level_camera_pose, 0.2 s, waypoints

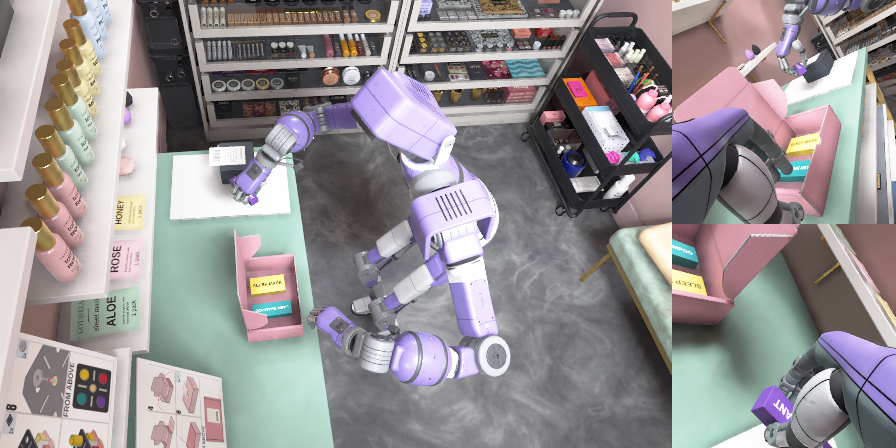R -156 1226 866, -17 97 16, -67 0 -74, 23, tips 15 27 125, 21 65 126, 4 64 125, -12 63 121. L 78 1200 456, -18 97 18, 68 26 -69, 30, tips 15 -25 124, 21 -69 125, 4 -70 125, -13 -70 122. Base. Camera 2180, 7 84 54, 100 -8 0
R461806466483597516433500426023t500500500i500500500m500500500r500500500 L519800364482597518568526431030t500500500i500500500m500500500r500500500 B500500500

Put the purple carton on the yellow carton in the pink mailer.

R473807457480597510457500410008t500514496i499493498m500497499r500498499 Lt500501500r500500499
